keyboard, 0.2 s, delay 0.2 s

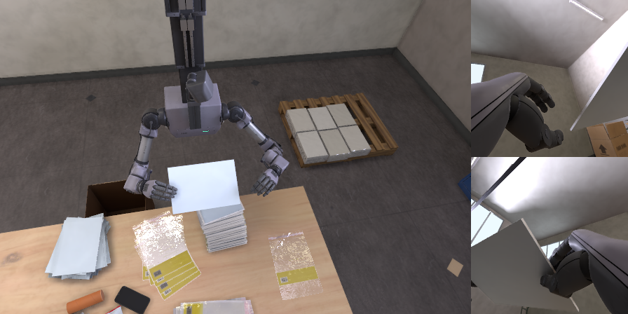R -199 1124 626, 97 14 -20, 6 -92 -38, 0, tips 15 38 124, 21 53 126, 5 53 125, -11 52 121, -28 49 109. L 149 1150 660, -69 30 -66, -4 90 44, 40, tips 15 -19 124, 23 -74 126, 5 -75 125, -13 -75 122, -34 -75 109. Base. Camera 1608, 5 81 59, 100 -6 0

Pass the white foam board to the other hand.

L> a21 r11 w13 k1 e4 j5
